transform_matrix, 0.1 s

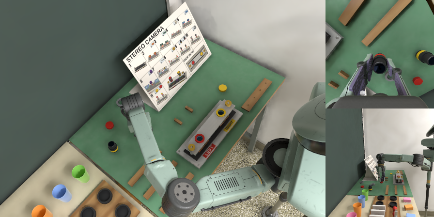R 742 -3 894, 0 0 -100, 87 49 0, 36. Base. Camera 323 447 2007, 30 -45 -84, -91 -40 -11
matrix: -0.494 0.869 0.001 0.742 0.869 0.494 0.000 -0.003 -0.001 0.001 -1.000 0.894; gripper: 0.036
base: 0.000 0.000 0.000

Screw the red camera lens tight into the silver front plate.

matrix: -0.755 0.656 0.001 0.712 0.656 0.755 -0.001 -0.013 -0.002 0.000 -1.000 0.912; gripper: 0.026
